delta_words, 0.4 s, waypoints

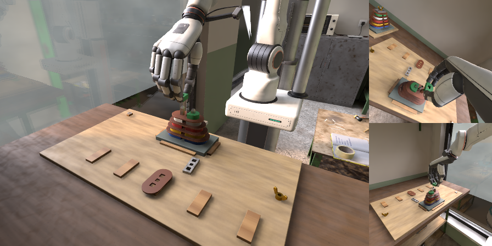R -2 214 587, -1 100 -2, -55 -2 -83, 25, tips 21 45 176, 30 92 178, 5 91 177, -18 86 173, -40 89 155. Base. Camera 380, 1 47 88, 100 -1 0

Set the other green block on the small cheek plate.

R right 2 down 17 away 1 tipaway 0 close 15t503513497i500488497m500496498r500500500 B500501500
